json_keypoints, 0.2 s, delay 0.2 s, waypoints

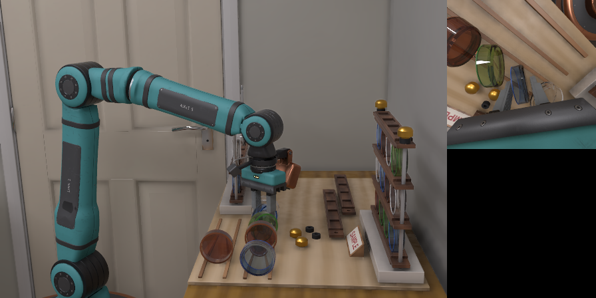R 675 -83 53, 0 0 -100, -88 48 0, 36. Camera 1047 -1423 560, -32 92 -23, 95 33 -3
{"arm": {"points": [675.5, -82.8, 173.4, 699.8, -96.2, 53.4, 651.0, -69.4, 53.4]}}

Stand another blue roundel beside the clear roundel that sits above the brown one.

{"arm": {"points": [675.6, -83.1, 170.6, 683.8, -88.3, 50.6, 666.2, -78.8, 50.7]}}
